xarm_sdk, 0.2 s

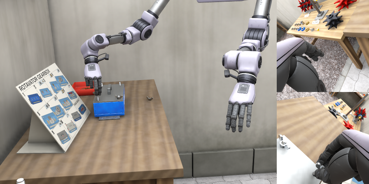R 540 -423 945, 0 0 -100, 72 69 0, 6, tips 15 36 124, 21 54 125, 5 58 125, -12 42 56, -28 40 51. L 596 243 929, 0 0 -100, -100 0 0, 96, tips 15 12 123, 26 -105 124, 5 -106 125, -16 -106 122, -40 -102 103. Base. Camera 1641 519 1369, -80 -52 -29, -53 85 -5
right.set_servo_cartesian([539.9, -422.7, 944.6, -179.8, 0.1, 133.8])
right.set_gripper_position(50)
right.move_thumb(15.4, 35.7, 124.2)
right.move_index(21.1, 54.5, 125.3)
right.move_middle(5.0, 58.2, 125.5)
right.move_ring(-11.7, 42.2, 56.0)
right.move_little(-27.6, 39.7, 51.3)
left.set_servo_cartesian([595.9, 242.8, 929.1, -179.9, 0.0, -90.0])
left.set_gripper_position(850)
left.move_thumb(15.0, 12.0, 123.1)
left.move_index(25.9, -105.4, 124.4)
left.move_middle(5.0, -106.2, 125.3)
left.move_ring(-16.1, -106.3, 121.7)
left.move_little(-39.7, -102.0, 103.2)
base.move(0.0, 0.0, 0.0)

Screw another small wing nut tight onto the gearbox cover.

right.set_servo_cartesian([538.5, -423.1, 937.6, -179.8, 0.0, 133.8])
right.set_gripper_position(0)
right.move_thumb(16.4, 50.2, 119.3)
right.move_index(21.1, 48.7, 123.2)
right.move_middle(5.0, 49.3, 121.4)
right.move_ring(-11.5, 41.5, 56.5)
right.move_little(-27.2, 39.0, 51.6)
left.set_servo_cartesian([595.8, 242.8, 929.1, -179.9, 0.0, -90.0])
base.move(-0.1, 0.0, 0.0)
